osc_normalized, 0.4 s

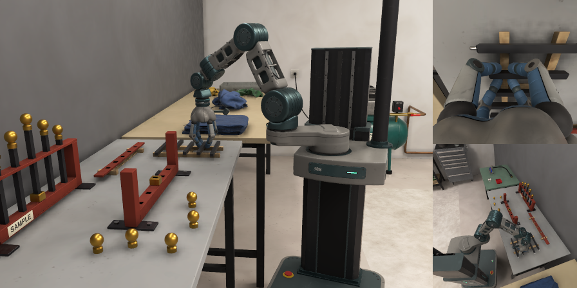R 17 -512 31, -1 0 -100, 87 -49 0, 24, tips 0 -22 157, 22 0 158, 0 21 158, -21 0 158. Base. Camera 1462 195 452, -88 -40 -26, -40 91 -3

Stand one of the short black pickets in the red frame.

[0.000, 0.000, 0.000, 0.000, 0.000, 0.000, 0.96, 0.000, 0.095, -0.052, -0.144, 0.000, -0.096, 0.000, -0.147, -0.092, 0.139, 0.000, -0.092, 0.000, 0.000, 0.000]
